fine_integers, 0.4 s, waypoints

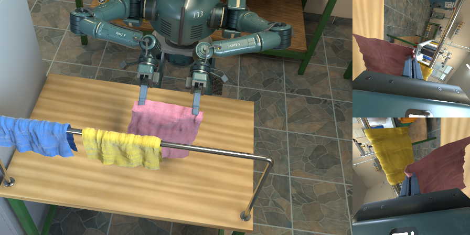R 623 -87 1157, 89 0 -45, -45 0 -89, 2. L 620 91 1151, 89 0 -46, 46 -1 89, 2. Base. Camera 1475 49 2210, -61 -1 -79, -11 99 7
62268,-8697,115706,-15439,15433,-9496,225,62010,9097,115082,15557,15429,9476,194,0,0,0

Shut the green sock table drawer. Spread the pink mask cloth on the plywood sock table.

65314,-8721,114364,-15548,15537,-9402,541,65028,9101,113728,15652,15489,9410,136,2,-1,0
